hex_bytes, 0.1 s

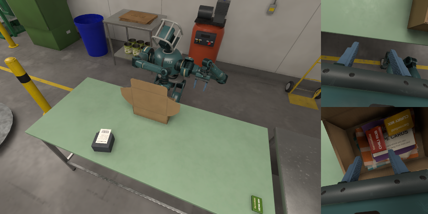R 21 888 921, -16 93 -33, -90 0 44, 61. L 335 846 988, -16 93 -34, -90 1 44, 70. Base. Camera 1857, 2 74 68, 100 -2 0

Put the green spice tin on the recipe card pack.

80080080080080080071D8008008008008008005D67B188E7CE
